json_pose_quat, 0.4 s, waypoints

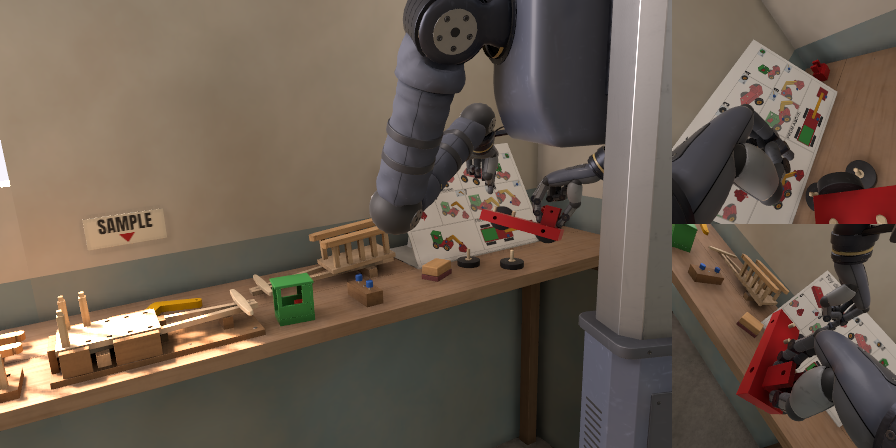R 351 -81 149, 19 19 -96, 62 74 27, 24, tips 14 27 124, 25 65 125, 6 66 126, -10 43 56, -22 42 51. L 500 -1 192, 16 -7 -98, -90 41 -17, 0, tips 21 -44 80, 17 -48 125, 6 -43 75, -10 -40 66, -22 -39 60. Base. Camera -732 455 443, 97 -6 -24, -8 -99 -7
{"right": {"position": [0.351, -0.081, 0.149], "rotation": [0.057, 0.341, 0.930, 0.125], "gripper": 0.024, "thumb": [0.014, 0.027, 0.124], "index": [0.025, 0.065, 0.125], "middle": [0.006, 0.066, 0.126], "ring": [-0.010, 0.043, 0.056], "little": [-0.022, 0.042, 0.051]}, "left": {"position": [0.500, -0.001, 0.192], "rotation": [0.047, -0.540, 0.837, -0.074], "gripper": 0.000, "thumb": [0.021, -0.044, 0.080], "index": [0.017, -0.048, 0.125], "middle": [0.006, -0.043, 0.075], "ring": [-0.010, -0.040, 0.066], "little": [-0.022, -0.039, 0.060]}, "base": [0.000, 0.000, 0.000]}

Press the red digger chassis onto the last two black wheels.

{"right": {"position": [0.356, -0.077, 0.146], "rotation": [0.120, 0.316, 0.938, 0.076], "gripper": 0.008, "thumb": [0.019, 0.059, 0.112], "index": [0.022, 0.048, 0.119], "middle": [0.006, 0.048, 0.118], "little": [-0.021, 0.042, 0.051]}, "left": {"little": [-0.022, -0.039, 0.061]}}
